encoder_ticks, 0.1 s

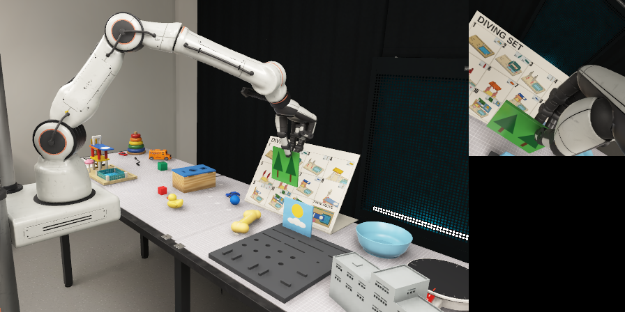R joints 38 28 83 27 47 -74, 685 -350 291, 9 1 -100, 100 -2 9, 1, tips 22 54 176, 33 77 178, 9 76 178, -15 60 80, -31 60 72. Torso joints 518. Base. Camera -312 -1126 587, 67 70 -25, 73 -68 3
2484,2364,2996,2358,2583,1208,1,22,54,176,33,77,178,9,76,178,-15,60,80,-31,60,72,518,0,0,2048

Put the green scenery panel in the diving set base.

2435,2313,3069,2364,2536,1257,0,23,68,171,32,71,176,8,68,175,-15,61,80,-31,60,72,518,0,0,2048
